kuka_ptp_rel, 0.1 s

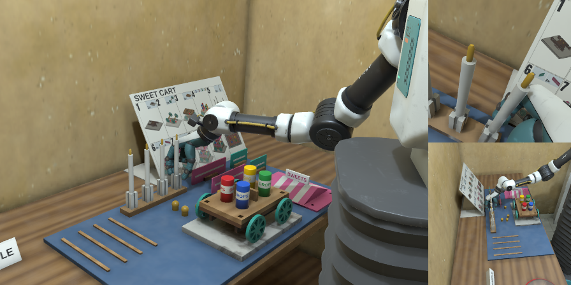R joints 20 29 65 31 -48 21, 542 -474 72, 14 26 -96, 87 -49 0, 33, tips 15 23 124, 24 72 125, 6 71 125, -10 40 66, -21 39 59. Torso joints 448. Base. Camera 219 711 617, 17 -92 -34, -98 -20 3

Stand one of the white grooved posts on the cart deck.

PTP_REL {A1 0.04, A2 -0.09, A3 -0.10, A4 -0.07, A5 0.06, A6 -0.01}
GRIP(29.3)
SET_middle({middle_x 0.0, middle_y 1.1, middle_z -0.3})
